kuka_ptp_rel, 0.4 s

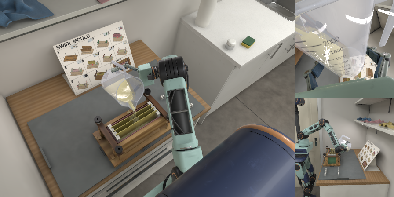R joints 22 57 -19 86 -95 -99 -31, 598 -65 210, 38 90 -20, 44 1 90, 128. Torso joints 448. Base. Camera -1 267 1052, 42 -39 -82, -60 -80 8

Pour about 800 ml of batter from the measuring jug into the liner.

PTP_REL {A1 -0.67, A2 0.97, A3 -1.33, A4 -1.15, A5 -0.50, A6 2.46, A7 9.27}
GRIP(119.4)
